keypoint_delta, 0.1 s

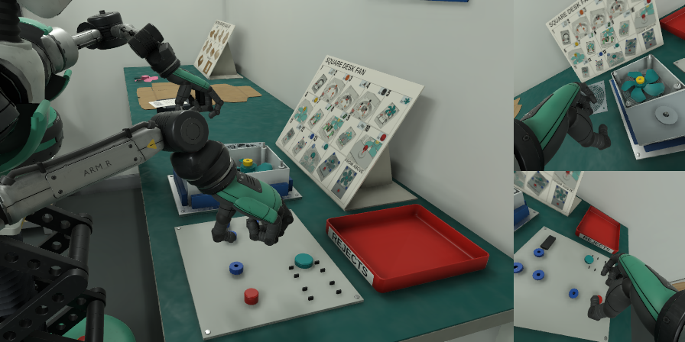R -2 352 513, -5 99 12, 98 3 18, 29, tips 16 15 109, 17 74 108, 6 44 74, -10 40 66, -21 39 59. L -137 304 957, 7 99 -15, -90 -1 -44, 30, tips 16 -16 107, 16 -78 108, 6 -43 74, -10 -40 66, -22 -39 59. Base. Camera 433, 1 42 91, 100 -2 0

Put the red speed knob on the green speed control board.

R498539478510501487501500476t500503497i500497500m500500500r500500499l500500500 L484484572496496489509496483t500500500i500500501m500500500r500500499l501500499 B500500500
